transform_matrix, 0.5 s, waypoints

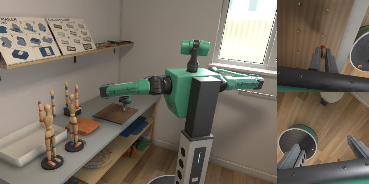R 420 -458 279, 0 0 -100, 0 -100 0, 110. L 607 316 80, 1 0 -100, -68 -74 -1, 11. Base. Camera -1159 783 927, 89 -30 -34, -30 -95 6
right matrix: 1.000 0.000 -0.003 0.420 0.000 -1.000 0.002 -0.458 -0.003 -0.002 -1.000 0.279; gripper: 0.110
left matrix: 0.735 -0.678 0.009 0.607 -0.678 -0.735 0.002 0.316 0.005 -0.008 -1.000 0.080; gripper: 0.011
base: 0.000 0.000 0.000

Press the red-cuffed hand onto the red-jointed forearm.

right matrix: 1.000 0.000 -0.003 0.419 0.000 -1.000 0.000 -0.457 -0.003 0.000 -1.000 0.279
left matrix: 0.726 -0.688 -0.011 0.455 -0.688 -0.726 0.012 0.405 -0.016 -0.001 -1.000 0.183; gripper: 0.000
